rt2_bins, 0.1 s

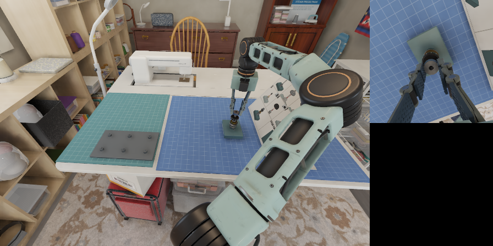R 347 -487 139, 0 -1 -100, -79 -62 1, 25. Base. Camera -13 84 616, 60 -45 -66, -60 -80 0

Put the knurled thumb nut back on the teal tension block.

0 128 128 127 127 129 128 219 128 128 128
